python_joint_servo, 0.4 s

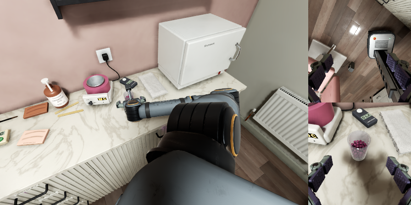R joints -29 58 126 -7 -74 88, 436 -466 936, 57 -59 -57, -72 -69 0, 106. L joints -1 136 118 132 -70 20, 402 337 1171, 0 0 -100, 0 -100 0, 106. Torso joints 757. Camera 89 -70 1490, 31 -59 -74, -89 -46 0
right.servo_j([-0.511, 1.019, 2.194, -0.127, -1.299, 1.538])
right.gripper.move(0.106)
left.servo_j([-0.012, 2.373, 2.057, 2.307, -1.218, 0.353])
left.gripper.move(0.106)
torso.move(0.757)

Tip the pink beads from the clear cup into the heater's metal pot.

right.servo_j([-0.446, 0.915, 2.102, -0.155, -1.231, 1.439])
left.servo_j([-0.013, 2.375, 2.056, 2.309, -1.216, 0.352])
